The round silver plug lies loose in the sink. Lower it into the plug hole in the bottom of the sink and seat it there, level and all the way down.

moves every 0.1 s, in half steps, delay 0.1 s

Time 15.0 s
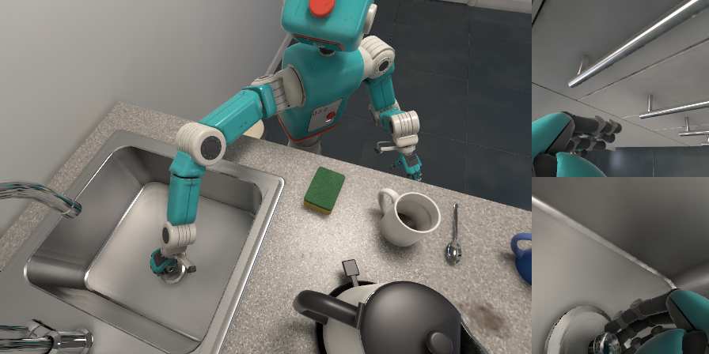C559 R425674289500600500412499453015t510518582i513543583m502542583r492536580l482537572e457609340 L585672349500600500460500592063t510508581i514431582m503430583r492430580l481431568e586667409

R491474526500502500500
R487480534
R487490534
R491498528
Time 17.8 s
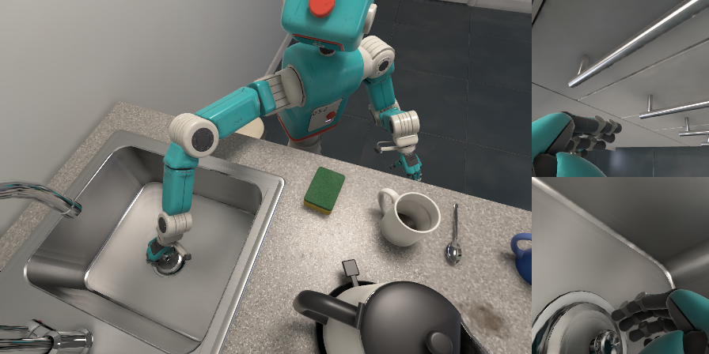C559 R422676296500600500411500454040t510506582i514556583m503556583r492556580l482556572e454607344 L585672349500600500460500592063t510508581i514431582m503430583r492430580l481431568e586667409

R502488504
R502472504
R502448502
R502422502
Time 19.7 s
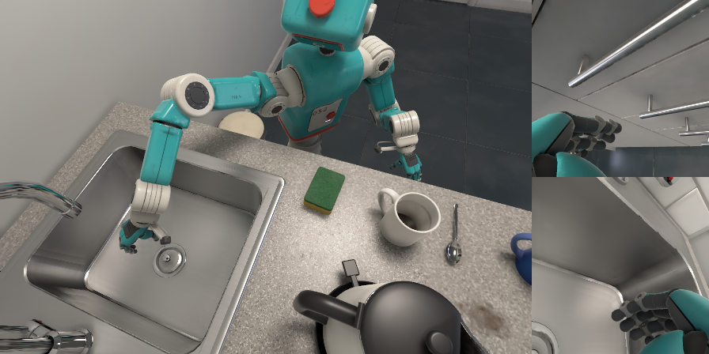C559 R422643296500600500411500454040t510506582i514556583m502556583r492556580l482558572e455590353 L585672349500600500460500592063t510508581i514431582m503430583r492430580l481431568e586667409

done
